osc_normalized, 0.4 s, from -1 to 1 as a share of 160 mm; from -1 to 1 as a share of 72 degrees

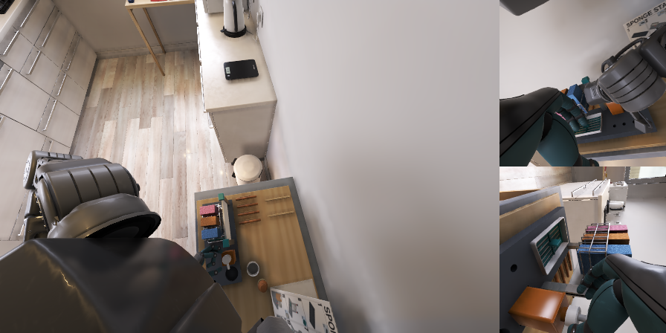R 50 58 148, 68 -45 -59, 57 82 4, 45, tips 15 17 124, 24 77 126, 6 77 125, -10 40 66. L -150 164 244, 19 -9 -98, -97 11 -20, 52, tips 15 -13 125, 23 -81 126, 7 -80 125, -10 -40 66. Base. Camera 197 45 888, 25 30 -92, 77 -64 0

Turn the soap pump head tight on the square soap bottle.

[-0.179, 0.078, 0.062, 0.008, 0.228, 0.159, 0.23, 0.003, 0.039, -0.001, -0.001, -0.025, -0.003, 0.000, -0.018, -0.003, 0.000, 0.000, 0.000, 0.000, 0.000, 0.000, 0.000, 0.000, 0.000, -0.09, 0.000, 0.000, 0.000, 0.000, 0.000, 0.000, 0.000, 0.000, 0.000, 0.000, 0.000, 0.000, 0.000, 0.000, 0.000]
